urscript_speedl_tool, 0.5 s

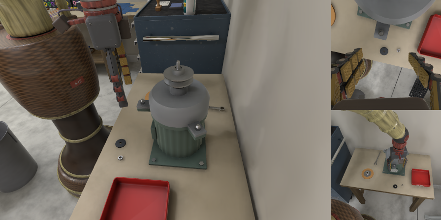R -124 253 375, 1 100 -1, 17 -1 -99, 88. Camera 1191, -4 66 75, 100 6 0

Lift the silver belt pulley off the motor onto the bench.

speedl(in_tool([0.159, 0.023, -0.174, 0.00, 0.00, 0.00]), a=5)
rq_move(84)
